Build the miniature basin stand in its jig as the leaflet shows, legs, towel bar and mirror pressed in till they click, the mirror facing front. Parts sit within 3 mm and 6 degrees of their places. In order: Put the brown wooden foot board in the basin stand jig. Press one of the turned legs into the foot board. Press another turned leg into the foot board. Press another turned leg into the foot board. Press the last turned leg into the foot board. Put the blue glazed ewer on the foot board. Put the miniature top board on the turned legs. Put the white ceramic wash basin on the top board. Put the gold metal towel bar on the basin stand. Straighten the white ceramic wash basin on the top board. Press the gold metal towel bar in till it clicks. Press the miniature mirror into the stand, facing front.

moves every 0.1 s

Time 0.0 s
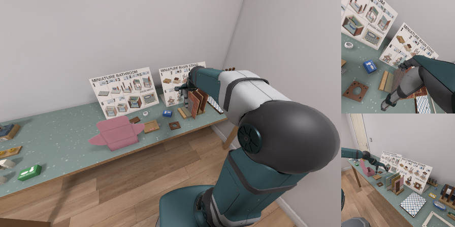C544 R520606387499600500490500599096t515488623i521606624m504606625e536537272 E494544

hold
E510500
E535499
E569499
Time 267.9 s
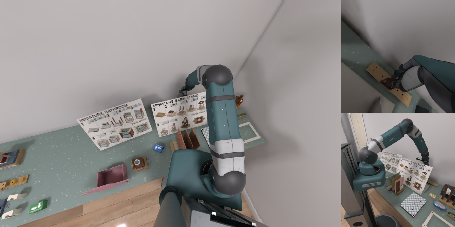C560 R531693400515595473474531592000t516538624i524553626m506554625e540574324 E512560

R501453497
R501450499
R500450500
R500451500500500500500
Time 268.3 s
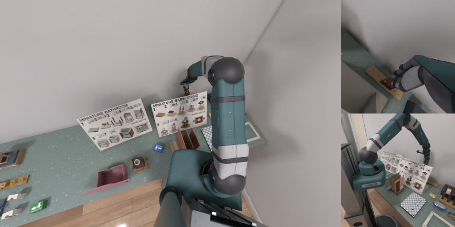C560 R531672399515595473475530592000t516538624i524553626m506554625e540562316 E512560

R500453500
R500455500
R500456500
R500456500
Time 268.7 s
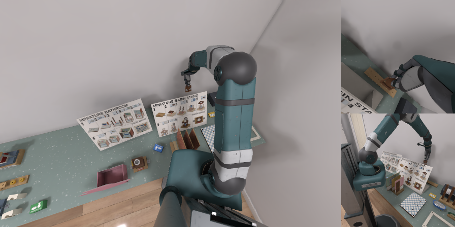C560 R531653399515595473474530592000t516538624i524553626m506554625e541554309 E512560

R499456498499502501500
R496458495498504501500
R489464488496507503500i497491496
R483473482494511504500
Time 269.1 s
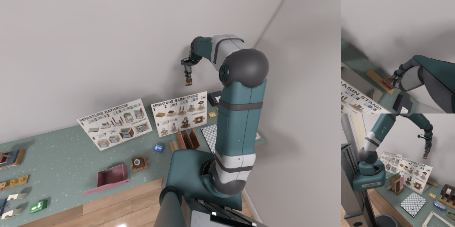C560 R528636396512595470479532592000t516538624i524553626m506554625e541548303 E512560

R478486477493514504500
R475497474492516505500
R474507472491517504500
R472511471491517503500
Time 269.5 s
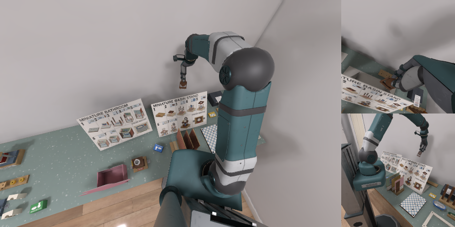C560 R518633385497591459497541591000t515538624i523553625m506554625e538545298 E512560

R472514471491517503500
R472514470492517502500
R471515469492517501500
R471515468491517500500
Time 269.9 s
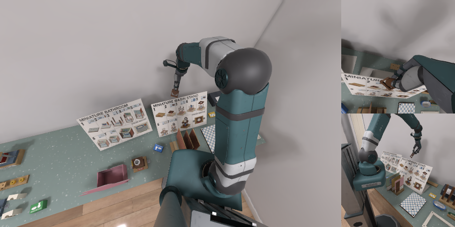C560 R505639372483585451518552584000t515538624i523553625m506554625e534543295 E512560

R470515468491517499500
R469515467492517498500
R468516466492517497500
R468516465492517496500
